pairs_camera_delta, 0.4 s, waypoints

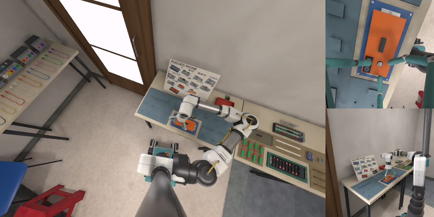R 143 116 943, 1 36 93, -62 73 -28, 48, tips 0 -30 167, 27 15 167, -26 15 168. Base. Camera 948, 0 -36 -93

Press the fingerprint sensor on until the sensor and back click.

position x=-1 y=+0 z=-2 rotation rx=-0.1 ry=+0.2 rz=+0.4 grip=-1 thumb thumb_x=+0 thumb_y=+1 thumb_z=+0 index index_x=-1 index_y=+0 index_z=+0 middle middle_x=+0 middle_y=+0 middle_z=+0 | base forward=+0 left=-1 turn_left=+0.0
